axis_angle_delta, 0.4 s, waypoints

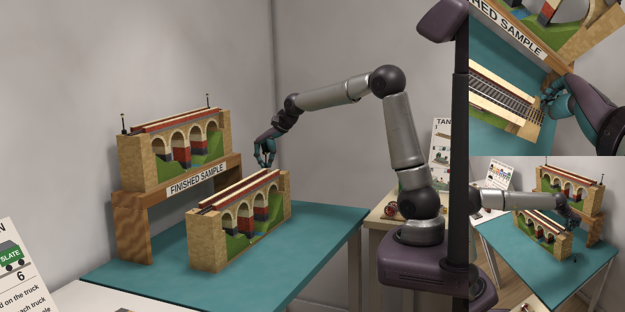R 590 -140 193, -1 0 -100, 100 -5 0, 6, tips 15 37 124, 24 56 125, 7 59 125, -10 43 56, -22 42 51. Camera -161 1477 643, 46 -86 -23, -88 -46 -6

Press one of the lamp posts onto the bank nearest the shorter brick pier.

position: -0.1 0.0 -0.2; rotation: -0.98 -0.17 0.01 1.8; gripper: 0.0; thumb: 0.1 1.2 -0.4; index: -0.1 -0.4 -0.1; middle: -0.1 -0.7 -0.3; ring: 0.0 0.0 0.0; little: 0.1 -0.1 0.1
